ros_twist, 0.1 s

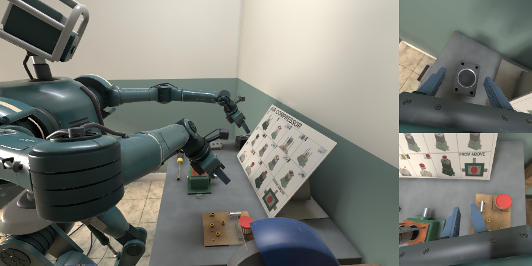R 529 -83 136, 57 19 -80, 32 -95 0, 22. L 713 387 113, 55 16 -82, 27 -96 -1, 78. Base. Camera 432 -598 497, 4 92 -38, 100 -5 -1

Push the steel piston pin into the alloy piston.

right_twist: {linear: {x: 0.035, y: -0.087, z: -0.137}, angular: {x: 0.03, y: -0.20, z: -0.85}}
right_gripper: {position: 0.022}
left_twist: {linear: {x: 0.000, y: 0.000, z: 0.000}, angular: {x: 0.00, y: 0.00, z: 0.00}}
left_gripper: {position: 0.078}
cmd_vel: {linear: {x: 0.000, y: 0.000}, angular: {z: 0.00}}
